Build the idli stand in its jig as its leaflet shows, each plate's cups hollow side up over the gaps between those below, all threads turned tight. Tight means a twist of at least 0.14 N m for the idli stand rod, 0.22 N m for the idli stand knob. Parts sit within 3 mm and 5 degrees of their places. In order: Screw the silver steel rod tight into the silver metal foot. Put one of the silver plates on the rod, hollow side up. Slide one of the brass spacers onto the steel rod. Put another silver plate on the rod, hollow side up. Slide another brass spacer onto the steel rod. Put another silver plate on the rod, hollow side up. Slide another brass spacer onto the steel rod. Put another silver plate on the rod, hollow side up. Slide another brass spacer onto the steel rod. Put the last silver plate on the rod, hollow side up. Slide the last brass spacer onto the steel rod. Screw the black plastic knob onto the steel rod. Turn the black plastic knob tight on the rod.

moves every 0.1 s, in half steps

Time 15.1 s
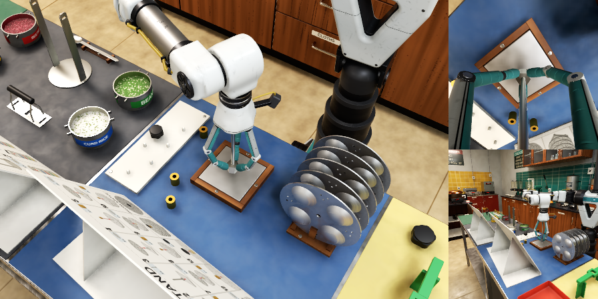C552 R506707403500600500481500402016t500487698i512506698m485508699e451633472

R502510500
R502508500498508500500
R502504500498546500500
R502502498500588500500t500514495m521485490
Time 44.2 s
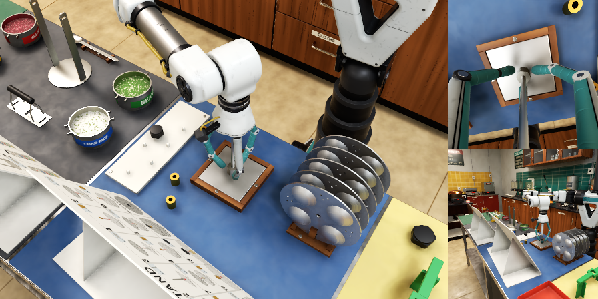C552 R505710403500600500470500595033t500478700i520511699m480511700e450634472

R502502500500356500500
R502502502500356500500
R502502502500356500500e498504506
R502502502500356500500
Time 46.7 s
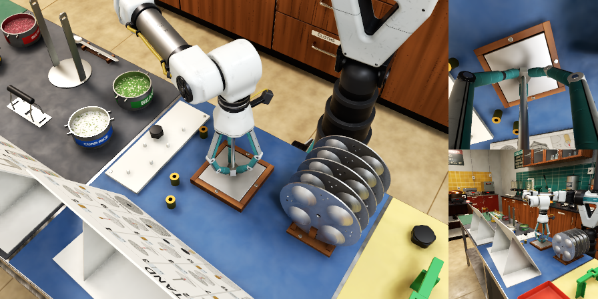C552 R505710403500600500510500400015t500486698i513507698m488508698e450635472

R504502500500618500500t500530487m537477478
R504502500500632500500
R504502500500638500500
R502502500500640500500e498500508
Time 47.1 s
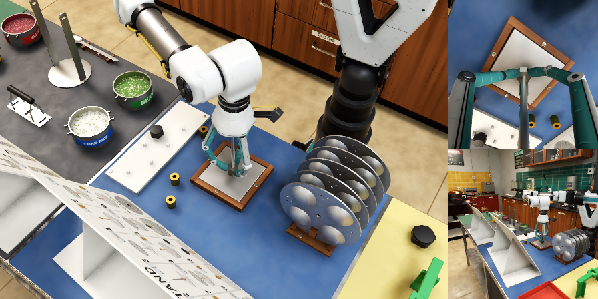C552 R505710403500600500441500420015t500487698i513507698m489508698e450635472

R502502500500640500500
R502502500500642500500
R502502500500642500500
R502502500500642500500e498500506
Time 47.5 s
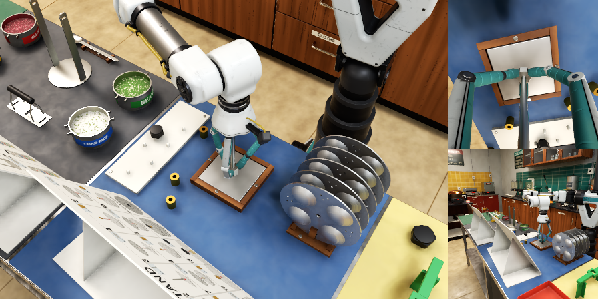C552 R505710403500600500401500486015t500487698i513507698m489508698e451634472

R502502500500640500500
R502502500500640500500
R502502500500640500500
R502502500500640500500e500498504
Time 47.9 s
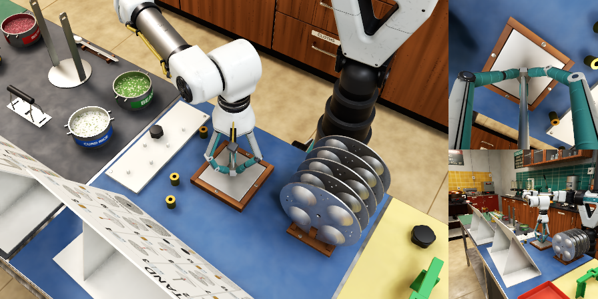C552 R505710403500600500420500561015t500487698i513507698m489508698e450634472

R502502500500642500500
R502502500500642500500t500529487i462478478m536476478
R502502502500642500500
R502502502500640500500
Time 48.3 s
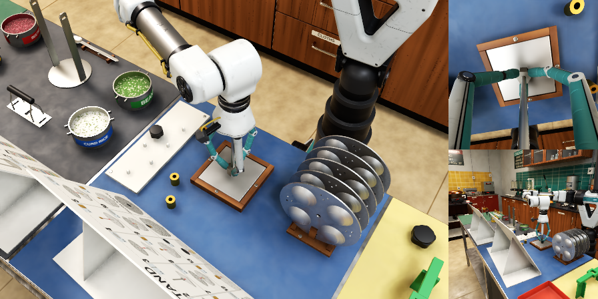C552 R505710403500600499488501599015t500487698i513507698m489508698e450634472

R502502502500640500500e500498504
R502502502500640500500
R502502502500640500500
R502502502500638500500
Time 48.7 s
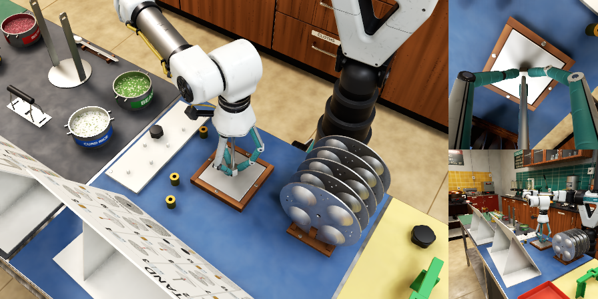C552 R505710403500600499562500579015t500486698i513507698m489507698e450633472

R502502502500620500500e498500506
R502502502500600500500
R502502502500584500500i460480478m534474479
R502502502500574500500i458482478m532472480
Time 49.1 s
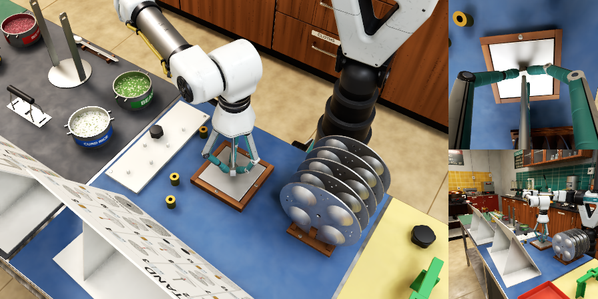C552 R505710402500600499596500529015t500487698i515504698m492510698e450633472

R502502502502562500500i457484478m530471480
R502502504502552500500i456486478m529470480
R502502504502546500500
R504502504502540500500i455488478m527468480
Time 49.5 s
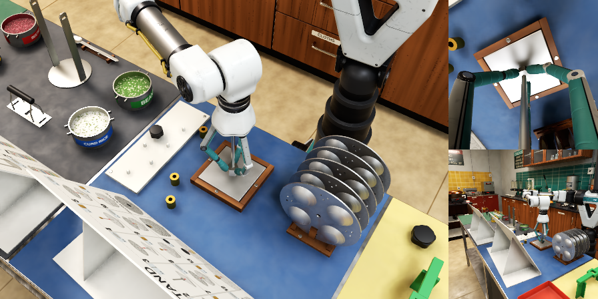C552 R505710402500600499600500500016t500486698i516503698m493510698e450633473

R504502504502528500500
Rt501529488i454489478m527466480
hold
Rt501529487i453491477m525464479
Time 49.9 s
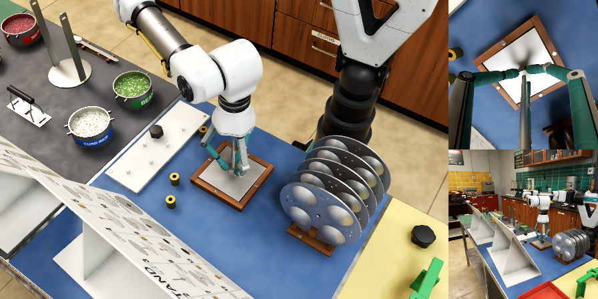C552 R505710402500600499599500486016t500486698i516502698m493511698e450633472

hold
Rt501529488i452493477m524463480
Rt501515495i477492491m516484492
Rt500501500i500499500m501500500
Rt500499500i501500500m499500500
Rt500499500i500501500m498500500
Rt500499500i501502500m498500500
Rt500498500i502502500m498500500
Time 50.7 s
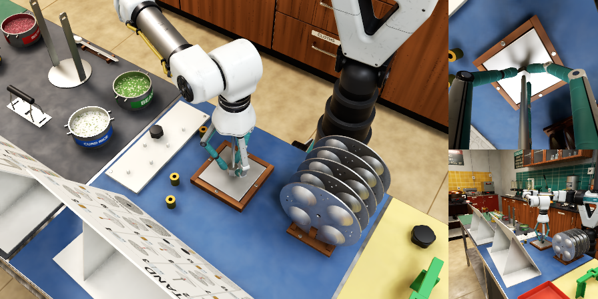C552 R505710403500600499599500485022t500483699i518503699m491513698e450633472

Rt500493500i504505500m491501500
Rt500492500i502506500m490500500
Rt500496501i501506501m492500501
hold
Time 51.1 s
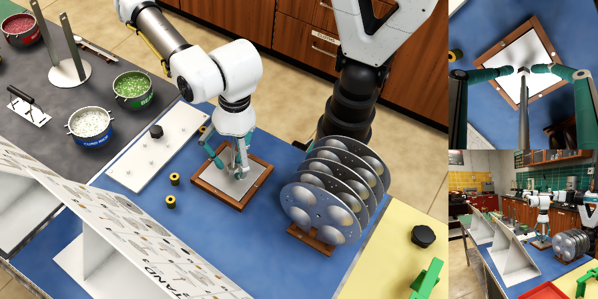C552 R505710403500600499599500485035t500475699i521510699m481513699e450633472

R502490502500498500500t500494501i505505501m493503501
R502470502500494500500t500488500i510507500m489505500e500484506
R502440502500486500500t500484500i514508500m486507500e500472508
R504408500500480500500t500484500i515509500m485508500e502458506
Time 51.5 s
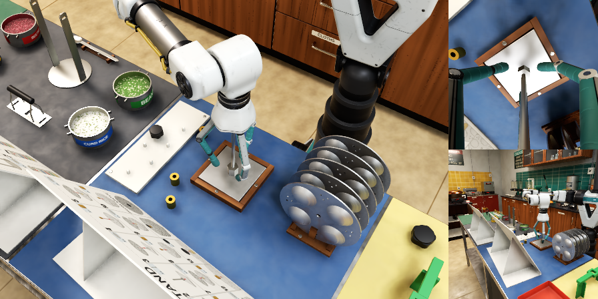C552 R505706403500600500599500488060t500463700i531518700m469518700e451631473

R504386500500474500500t500484500i515509500m485508500
R502372500500472500500t500484500i514509500m485509500
R502368500500470500500t500484500i514508500m485509500
R504366502500470500500t500484500i514508500m485509500
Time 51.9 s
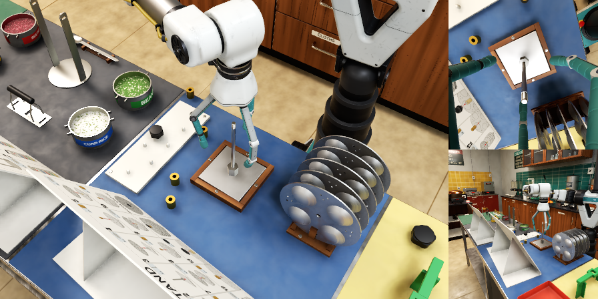C552 R505687403500600499600500503105t500441700i551529700m449530700e451623473

R504370502502472500500t500484500i515508500m486508500
R504374500502472502500t500484500i515508500m486508500
R504390500500476502500t500484499i515508499m486508499
R504414502500480500500t500484499i514508499m486508499e510462500
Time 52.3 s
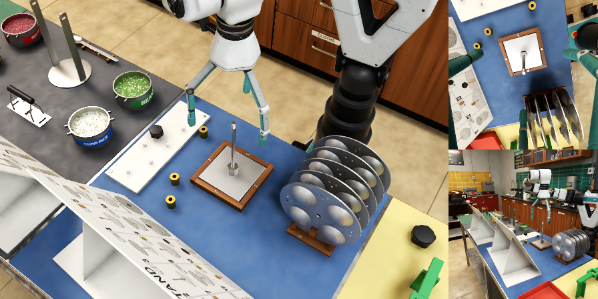C552 R505666403500600500598500519150t500418700i571540700m430541700e453615471

R504442502500488500500t500486500i513508500m487507500
R502468502i508505500m492505500
Rt500497500
hold
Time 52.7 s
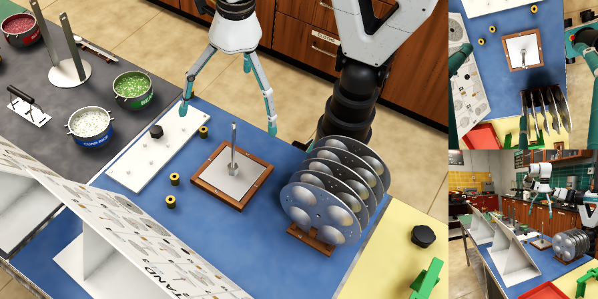C552 R505659403500600499597500524175t500404700i584548700m417548699e454611471

hold
hold
B498499502
B494495508
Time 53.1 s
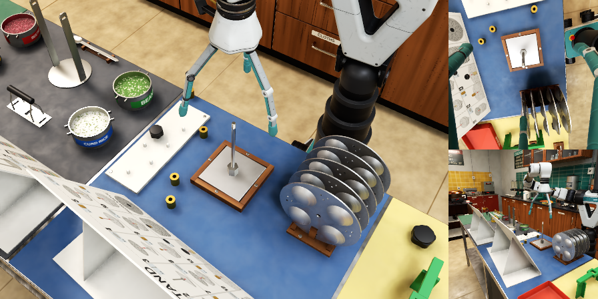C552 R505659403500600500597500524175t500404699i584548700m417548699e455611471

B487489517
B480482527
B474476536
B469471544
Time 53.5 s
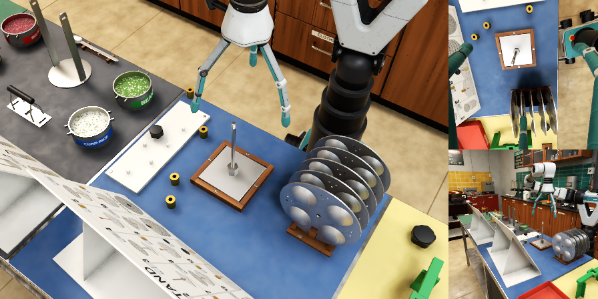C552 R511659408500600500594500533175t500404699i584548700m417548699e453611472

B464467550
B459463556
B456459562
B453456566
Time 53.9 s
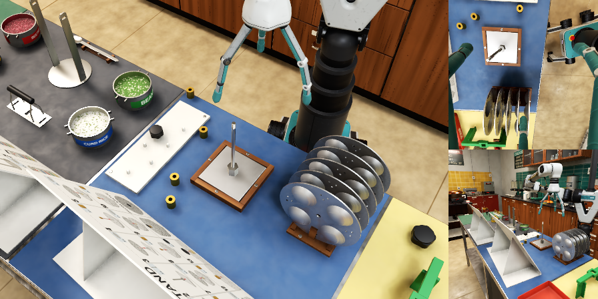C552 R519659419500600500587500549175t500404699i584548700m417548699e452611472

B451454569
B450453571
B450453571
B451453570
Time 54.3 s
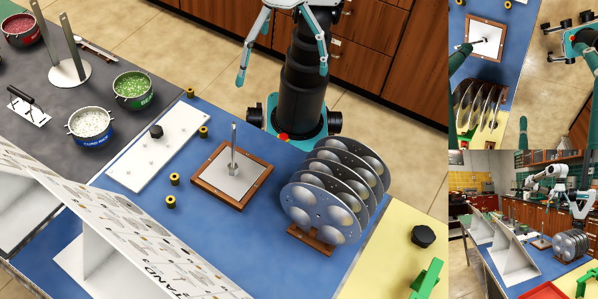C552 R526659432500600500576500565175t500404699i584548700m417548699e450611471

B452455568
B454457564
B457460559
B461464554
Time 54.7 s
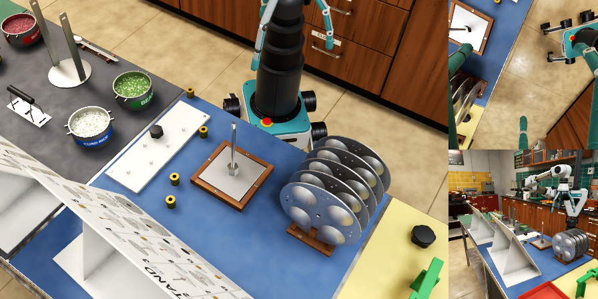C552 R531659448500600500560500580175t500404699i584548700m417548699e448611470

B466469548
B471474540
B477480532
B483485523
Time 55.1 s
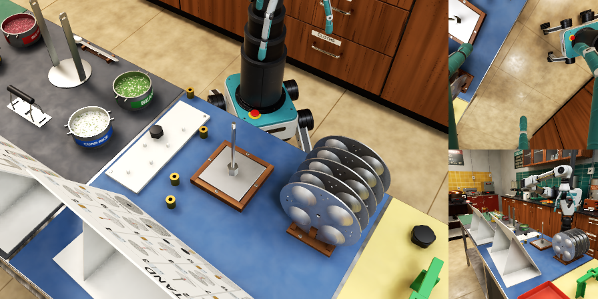C552 R532659457500600500551500586175t500404699i584548700m417548699e448611469

B490491514
hold
hold
hold
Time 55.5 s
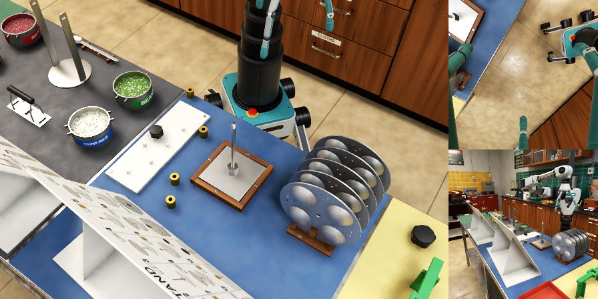C552 R533659458500600500549500587175t500404699i584548700m417548699e449611468

hold
hold
hold
hold
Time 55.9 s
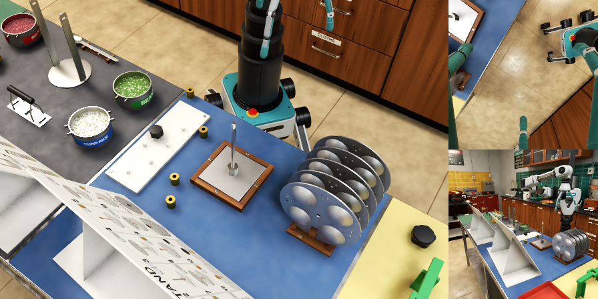C552 R532659458500600500549500587175t500404699i584548700m417548699e448611469

hold
hold
R517500485492500506500e514478501
R536502466483500511500e540460496
R559504443473502517500e573452487
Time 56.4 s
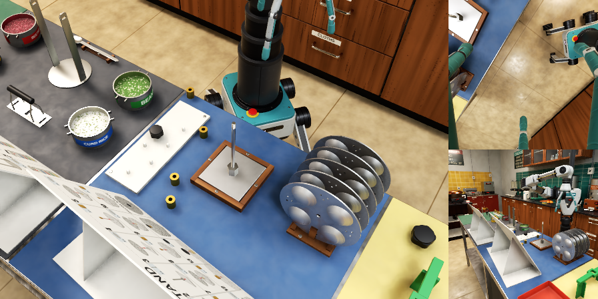C552 R534660456498600496549504587175t500404699i584548700m417548699e450608468

R576506426465502520500e595450485
R584508414461502524500e615440489
R586508410457502526500e622440496
R587508408457502526500e628452498
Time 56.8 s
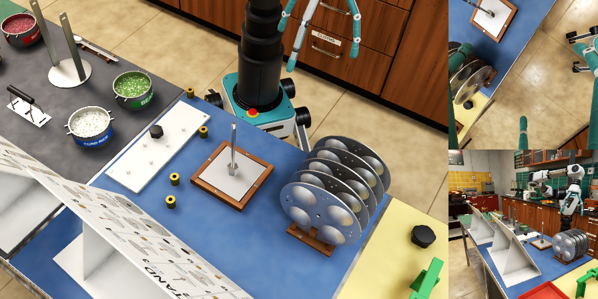C552 R546661441485596477548527583175t500404699i584548700m417548699e469599466

R587510408455502526500e630468500
R587512406455502526500e636482503
R587512406455502526500e640492507
R582514410457500524500
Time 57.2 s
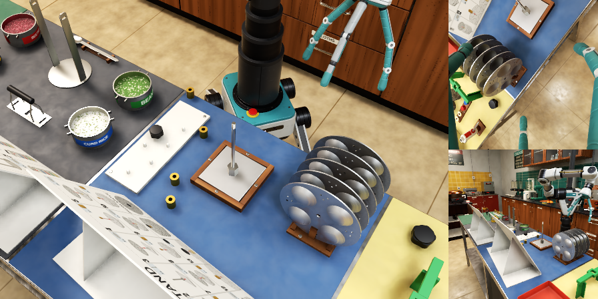C552 R559662424471585456543553573175t500404699i584548700m417548699e492594467

R576520418457500524500
R561530429457500524500
R549542440457500526500
R534554452455500526500
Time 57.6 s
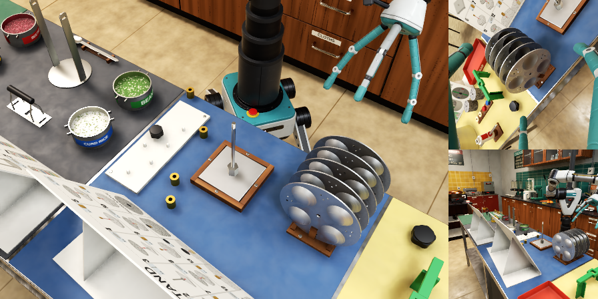C552 R569666409459567438535574558175t500404699i584548700m417548699e513597469

R522564463455500526500
R511574473457502526500
R503580478457502526500
R499584484457502526500
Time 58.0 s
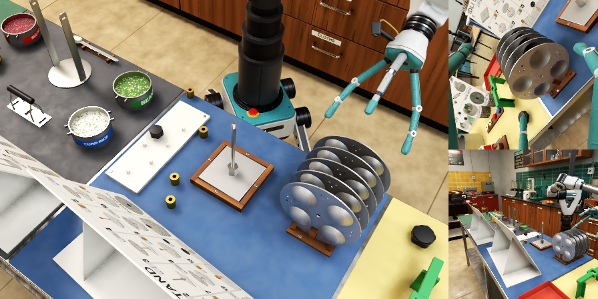C552 R571675403451547427524588540175t500404699i584548700m417548699e527606471

R495586486457500526500e572598509
R492588490459500526500
R492588490459500524500
R492578490463500522500e553622515
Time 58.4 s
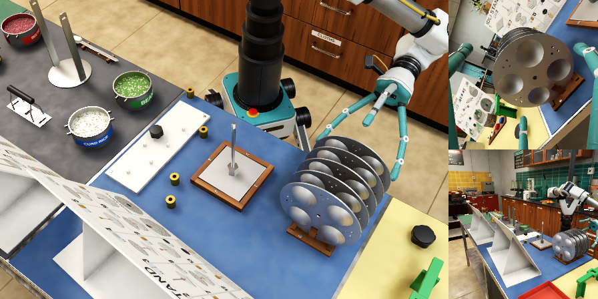C552 R569689399444517419509599515175t500404699i584548700m417548699e539622473

R494564492469500519500e537614512
R496540496479500513500e522580509
R498520500e510546504
hold
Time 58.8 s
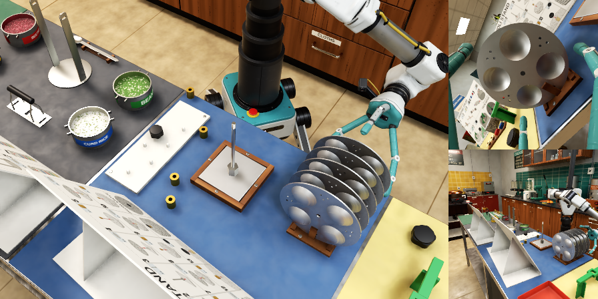C552 R568697398443501418500600501175t500404699i584548700m417548699e544636474

hold
hold
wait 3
R498498502
hold
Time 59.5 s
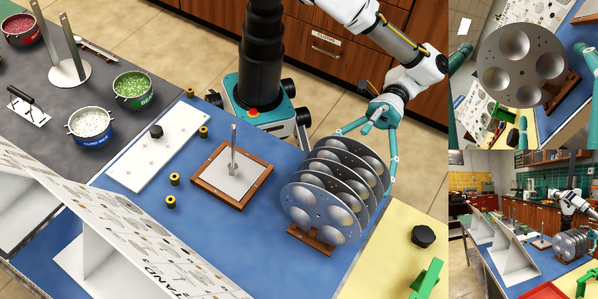C552 R568697398444500417500600500175t500404699i584548700m417548699e543637474

hold
hold
R492494490500500498500
R487492477502502496500
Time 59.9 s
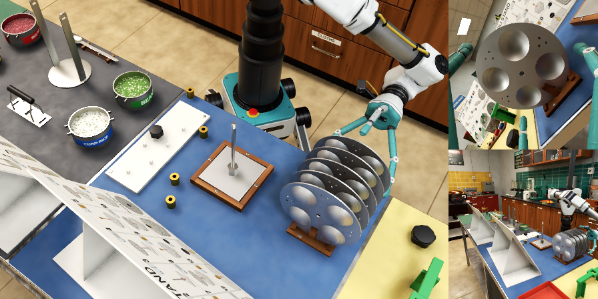C552 R567697397444501417500600500175t500404699i584548700m417548699e543637474

R481492469
R481496471
hold
R494496492
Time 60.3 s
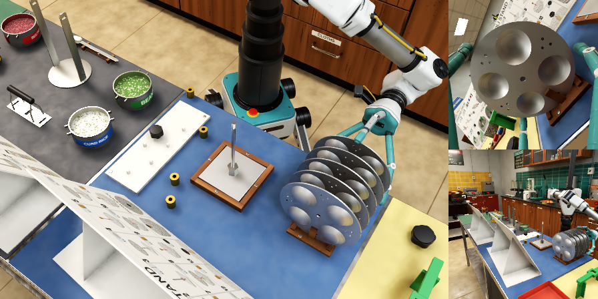C552 R564697392443502418502600501175t500404699i584548700m417548699e541636472

R498496498
Rt500503500i497499500m503498500
Rt500505500i495498500m505497500
Rt500505500i496498500m504497500
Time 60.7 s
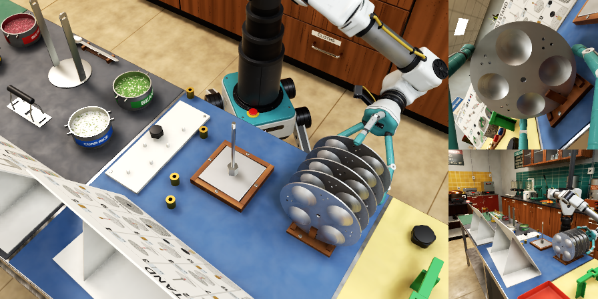C552 R564697392443502418502600501169t500409699i579546700m421546699e540636472

Rt500505500i496498500m504497500
Rt500505500i496497500m504497500
Rt500500501m500500501
Rt500514503i484490504m518490504
Rt500530505i466480506m538478506
Rt500542504i449471504m553469503
hold
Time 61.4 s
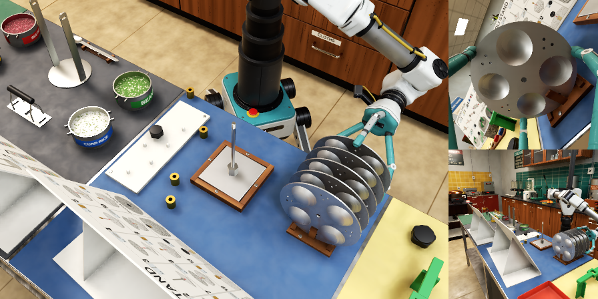C552 R564696392443502418502600501162t500413700i575544700m424544700e540636472

hold
Rm551469503
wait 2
R500478504
R500454504
R502426504502500500500
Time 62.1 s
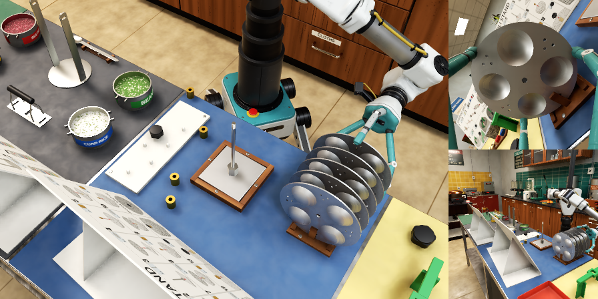C552 R564694392443502418502600502162t500415700i575545700m424545700e540634472

R502412504504500498500
R502408504514500491500
R504410506525500483500
R502412508533500478500
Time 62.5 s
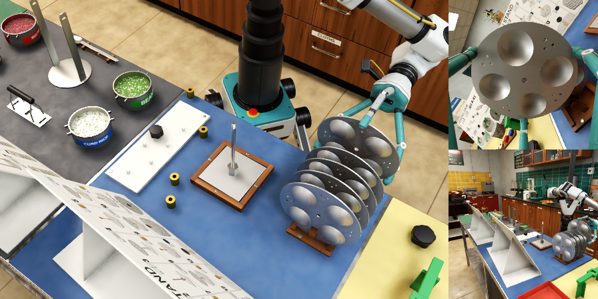C552 R564679392444513418507599511162t500415700i575545700m424545700e535621470

R502420508537500476500
R496426508537500474500
R488434507539500474500
R474442509539500474500
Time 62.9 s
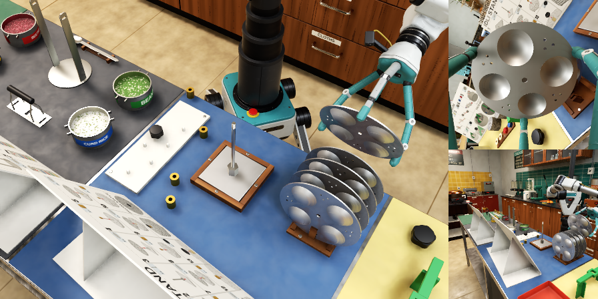C552 R563670394447538424521592532162t500415700i575545700m424545700e523607468

R460452508539498472500
R445462509539500472500t500537504i448470504
R432470509537500472500
R419478510539500474500
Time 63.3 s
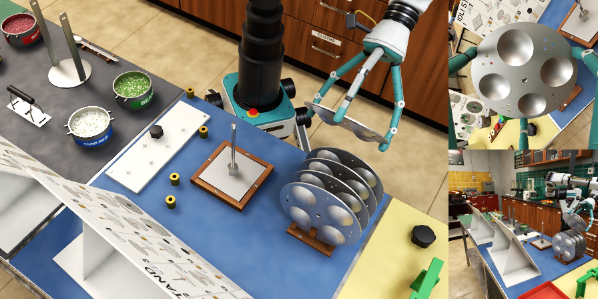C552 R554666395456562435535578551162t500415700i575546700m424545700e505601465

R411486510539500474500
R405490509539498474500
R403492509539500474500
R403492509539500474500e374516504
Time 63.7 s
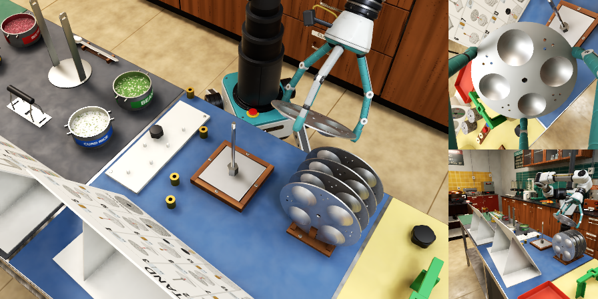C552 R540666397467581451545559567162t500415700i575546700m424545700e482601464

R403492509539500474500e381520508
R403492509539500474500
R403494509539500474500
R404496507539500474500
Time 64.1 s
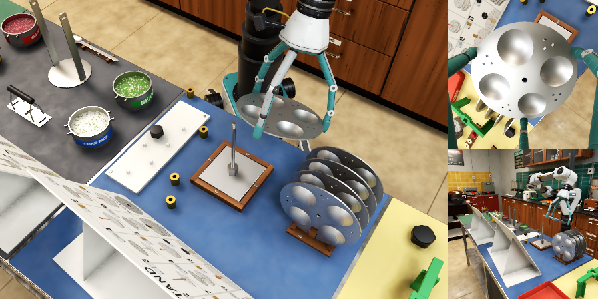C552 R526666400479592468551538577162t500415700i575546700m424545700e463604465

R404496507539500474500
R404498507539500474500
R408500508537498474500
R426512506529500479500
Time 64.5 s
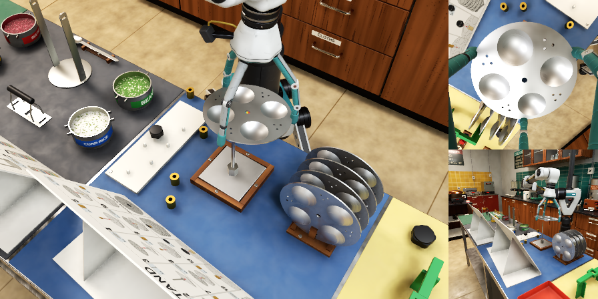C552 R511667402493599490555512583162t500415700i575545700m424545700e450610468

R448524505521500485500
R474532505512500493500
R490534504
R498524504
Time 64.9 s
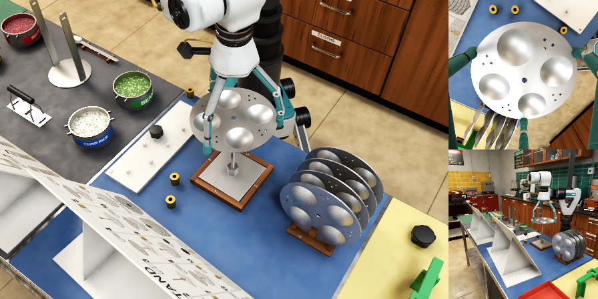C552 R505672403500600499555500583162t500415700i575545700m424545700e446615469

Ri448470503m552470503
hold
hold
hold
R504498500502500500500
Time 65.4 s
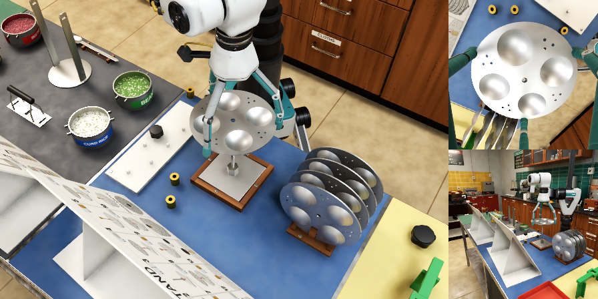C552 R504674403500600500555500583162t500415700i575546700m424546700e445616469

R504498500504498500500
R504498500
R504500500
R502502502
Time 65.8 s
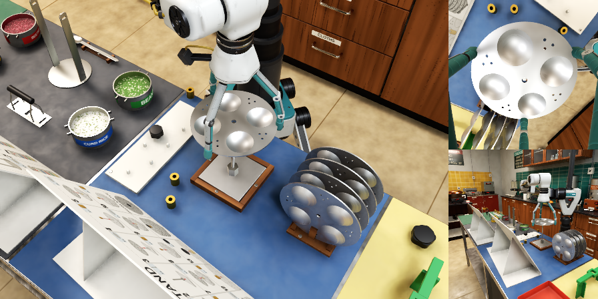C552 R505674402500600502554499584162t500415700i575546700m424546700e447616468

R502504502
R502506502
R502506504
R502504504
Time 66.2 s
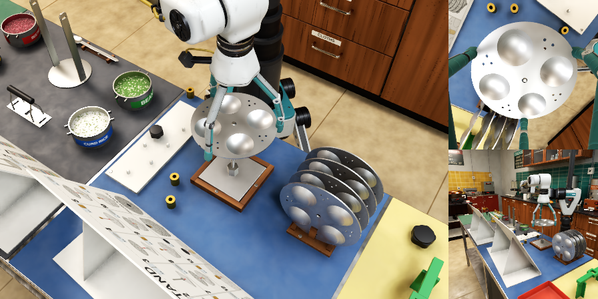C552 R505676402500600502554499584162t500415700i575546700m424546700e447617468

hold
hold
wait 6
R502498504
R502500504t499536504i447470504m551469503
